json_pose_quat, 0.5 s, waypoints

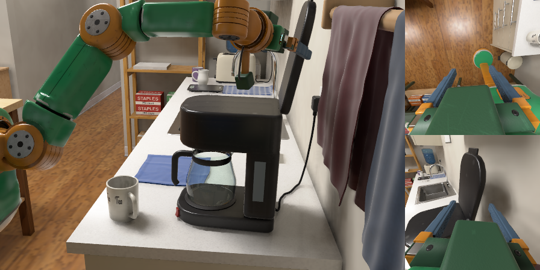R 303 -594 437, 85 -45 -28, -49 -87 -7, 80. L 336 181 368, 0 0 -100, 0 -100 0, 80. Camera -488 -505 526, 94 8 -32, 9 -100 1
{"right": {"position": [0.303, -0.594, 0.437], "rotation": [0.123, 0.769, -0.223, 0.586], "gripper": 0.080}, "left": {"position": [0.336, 0.181, 0.368], "rotation": [0.000, -1.000, 0.000, 0.000], "gripper": 0.080}}

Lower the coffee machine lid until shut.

{"right": {"position": [0.308, -0.598, 0.438], "rotation": [0.119, 0.758, -0.225, 0.601]}}
